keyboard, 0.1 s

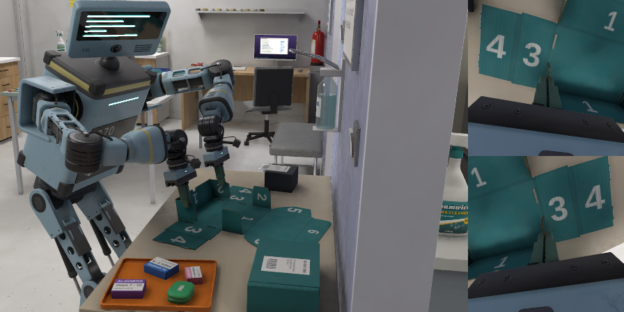R -146 602 1532, 20 97 -10, -48 1 -88, 2. L -38 601 1744, 21 97 -10, -42 0 -91, 2. Base. Camera 672, 0 28 96, 100 -1 0

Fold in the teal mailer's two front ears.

R> a3 s4 q1 x1 L> a4 s3 q1 x2
